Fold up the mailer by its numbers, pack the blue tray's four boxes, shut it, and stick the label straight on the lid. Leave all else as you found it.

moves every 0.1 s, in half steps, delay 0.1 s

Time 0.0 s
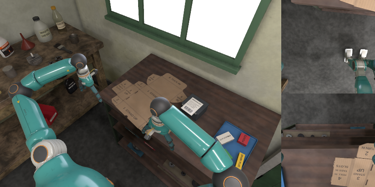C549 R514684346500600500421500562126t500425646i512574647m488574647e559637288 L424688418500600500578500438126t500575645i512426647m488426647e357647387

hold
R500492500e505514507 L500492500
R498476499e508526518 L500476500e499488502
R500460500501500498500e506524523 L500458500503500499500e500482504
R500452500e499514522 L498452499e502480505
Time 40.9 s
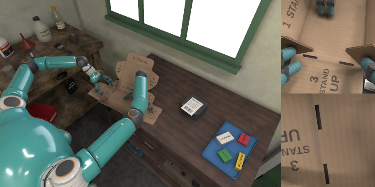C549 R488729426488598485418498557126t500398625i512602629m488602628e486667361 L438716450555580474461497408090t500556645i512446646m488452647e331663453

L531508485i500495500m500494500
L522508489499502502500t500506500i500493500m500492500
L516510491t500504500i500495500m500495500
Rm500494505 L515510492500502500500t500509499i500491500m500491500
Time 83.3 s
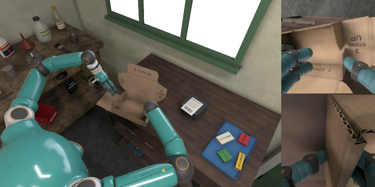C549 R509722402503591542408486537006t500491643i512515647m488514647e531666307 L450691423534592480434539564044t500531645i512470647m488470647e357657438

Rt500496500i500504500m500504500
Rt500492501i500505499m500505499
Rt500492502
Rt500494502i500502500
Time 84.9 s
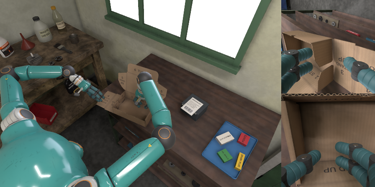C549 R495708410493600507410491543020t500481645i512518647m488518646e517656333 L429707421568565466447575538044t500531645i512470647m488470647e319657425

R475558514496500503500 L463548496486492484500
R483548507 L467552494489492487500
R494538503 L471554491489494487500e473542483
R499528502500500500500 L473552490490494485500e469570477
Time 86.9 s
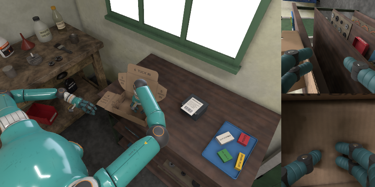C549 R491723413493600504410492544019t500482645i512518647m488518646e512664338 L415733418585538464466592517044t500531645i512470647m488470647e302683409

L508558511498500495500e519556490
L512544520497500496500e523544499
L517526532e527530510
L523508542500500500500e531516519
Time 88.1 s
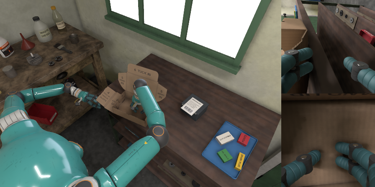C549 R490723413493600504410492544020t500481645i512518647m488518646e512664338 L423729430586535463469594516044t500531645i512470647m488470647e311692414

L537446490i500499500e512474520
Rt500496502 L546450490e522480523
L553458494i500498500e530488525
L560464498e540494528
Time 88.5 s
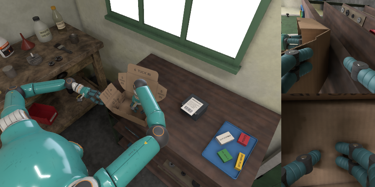C549 R490723413493600504410492544020t500481645i512518647m488518646e512664338 L431718428586535463469594516044t500531645i512471647m488469647e314685418

L561474501e544496528
L559478504503498504500i500497500e546490529
L559480504505498512500
L558482502510500519500
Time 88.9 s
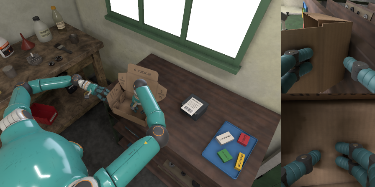C549 R490723413493600504410492544020t500481645i512518647m488518646e512664338 L445712428585537463467593517044t500531645i512470646m488469647e323684425

L553484499517500532500
Rt500496503 L546488495522500544500
L538496493525498552500
L533504488528498558500i500495502
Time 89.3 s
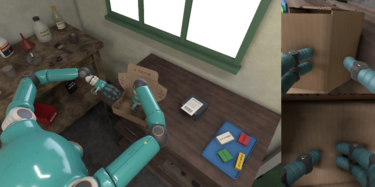C549 R490723413493600504410492544020t500481646i512518647m488518646e512664338 L455709428572563470444578529044t500531645i512471645m488469647e337672433

L527514487530498559500
L523522492530498559500i500496502
Rt500496501 L517528493526500553500
L512532495521500541500t500498500i500503500m500502500
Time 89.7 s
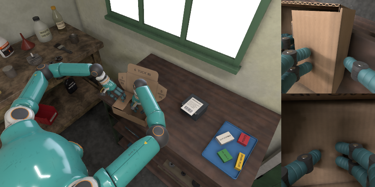C549 R491723413493600504410492544019t500481646i512518647m488518646e512664338 L459712426538592487418540541046t500531645i512467647m488469647e360663438

L506532497516500529500t500496500i500504499m500504500e562490495
L501528498510500519500t500495499i500505498m500505499
L497524501507500513500t500495499i500505499m500505499
L495520502506500510500t500496499i500504499m500505499
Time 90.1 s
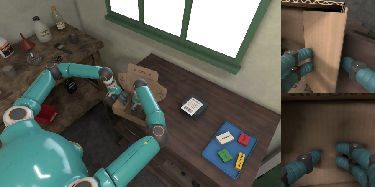C549 R491723413493600504410492544020t500481646i512518647m488518646e512664338 L460718426519598497412519544038t500527645i512471646m488472646e374661438

L495514504503500506500t500497500i500504500m500504500
L494510503t500497500
Rt500495502 L491508504498500499500i500503500m500503500
L488506505497502494500t500498500i500503500m500504500
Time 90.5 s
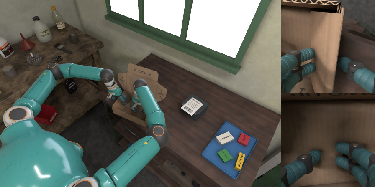C549 R491723413493600504410492544019t500481645i512518647m488518646e512664338 L459720426516599500411515544031t500523644i512474646m488475646e376661437

L487504507494502490500t500498500i500504500
L490502506492500489500t500497499m500506499
L490500506490500485500t500496499i500506499m500507499
L493498505491502484500t500496499i500507499m500508499
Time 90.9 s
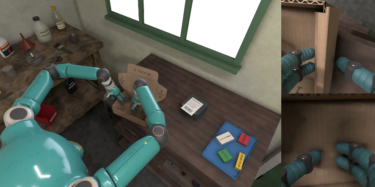C549 R491723413493600504410492544020t500481645i512518647m488518646e512664338 L457720427524597496413523544028t500520644i512475646m488475646e370662438

L495498504495502488500t500496499i500507498m500509498
Lt500495499i500508498m500509498
Lt500495499i500508498m500510498
L496500503498500499500t500495499i500508498m500510497
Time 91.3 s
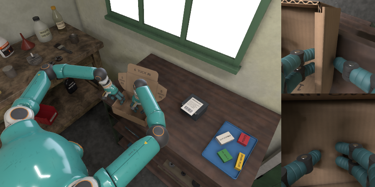C549 R490723413493600504410492544019t500481645i512518647m488518646e512664338 L457720427530595493415530544020t500515643i512478646m488478646e365663438

L496500503t500495499i500509498m500511497
Rt500494502 Lt500494498i500510497m500512496
Lt500493497i500511497m500513496
Lt500492497i500511497m500513496
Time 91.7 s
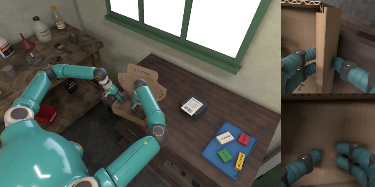C549 R490723413493600504410492544019t500482645i512518647m488518646e512664338 L457720427531595493415531543016t500513643i512480646m488480646e365663438

Rt500493502 Lt500491497i500512497m500514496
Lt500490496i500512496
L496500503498500499500i500513496m500515495
Rt500493502 L496500503495500493500t500489495
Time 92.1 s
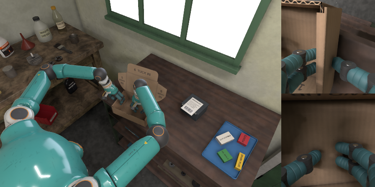C549 R490723413493600504410492544019t500482645i512518647m488518646e512664338 L457719427531595493415531543015t500513643i512481646m488480647e365663438

L494498503491502486500t500488495i500514495m500516494
L494496503492502485500t500487494i500514495m500517494
L495496504493500487500i500515494
Lt500487494i500516494m500518493
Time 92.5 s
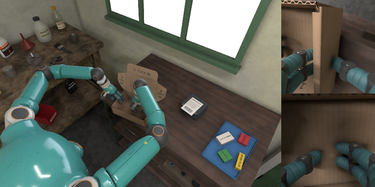C549 R490723413493600504410492544019t500482645i512518647m488518646e512664338 L456720427538592489418539542014t500512643i512481647m488480647e360664438

hold
Rt500492503 L499494502499500497500t500486493i500518493m500520492
Lt500485493
Lt500484492i500519492m500521491
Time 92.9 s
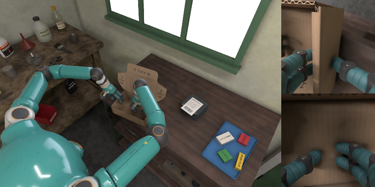C549 R490723413493600504410492544019t500482645i512518647m488518646e512664338 L457719427540591488419541542014t500512643i512481647m488481647e359665438

hold
Lt500483491i500520492m500522491
hold
Lt500481490i500521491m500523490
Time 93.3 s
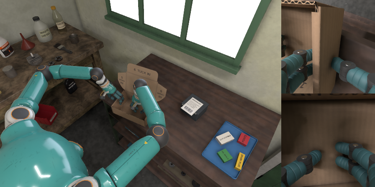C549 R490723413493600504410492544019t500482645i512518647m488518646e512664338 L457719427540591488419541542014t500512642i512481647m488481647e359665438

hold
L499496502t500480489i500522490m500524489
L502496501503500506500
L504496497508500515500t500482491i500521491m500523490
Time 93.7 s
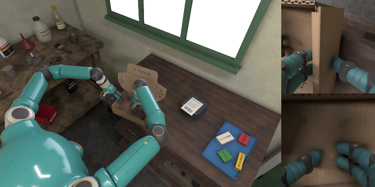C549 R490723413493600504410492544019t500482645i512518647m488518646e512664338 L456720427539591488419540542013t500512642i512481647m488481647e359665438

Rt500492503 L506496497508500518500t500487494i500516493m500518492
L506498497508498518500t500492497i500510496m500511496
L506498497508498518500t500496498i500503499m500503499
Rt500492503 L506500497508500518500t500499499i500498501m500498501
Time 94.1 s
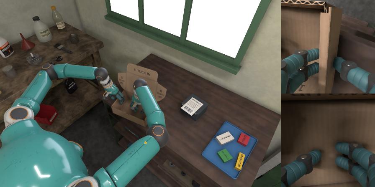C549 R490723413493600504410492544019t500481645i512518647m488518646e512664338 L457719427526597495414525543015t500514644i512483646m488482646e367663438

L506502497506500510500t500500499i500496501m500496501
L504502497503500504500t500500499i500495501m500495501
Lt500500499i500496500m500496500
hold
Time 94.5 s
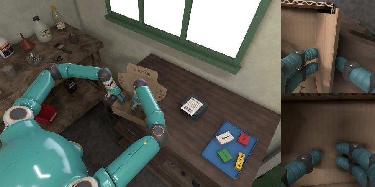C549 R490723413493600504410492544019t500482645i512518647m488518646e512664338 L458719427519598499412518544023t500518644i512478647m488478647e373662438

Lm500498499
L502504501501500503500t500498499i500499500
L505516498509498521500t500497499e547490493
L509528496516498534500t500501500i500502499m500503499
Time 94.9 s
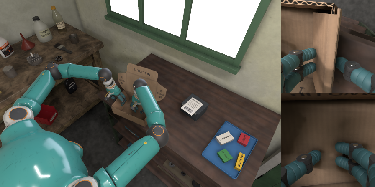C549 R490723413493600504410492544019t500481645i512518647m488518646e512664338 L458719427517599500412515544025t500518643i512475647m488475647e373662438

L507520499t500494499i500510498m500510498
L498508504500500500500t500485494i500516495m500516495
L492504507495500488500t500474488i500521493m500520493
L492502507492500485500t500475488m500520493
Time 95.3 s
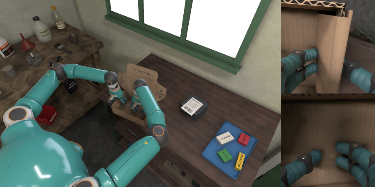C549 R490723413493600504410492544019t500482645i512518647m488518646e512664338 L458723426506600505410503544020t500516643i512479646m488479646e381660436

L492502507492502485500i500522492m500522492
L494500506492502485500t500479489i500521492m500521492
Rt500492502 L496496503490500481500t500480490i500518493m500519493
L498494504489500478500
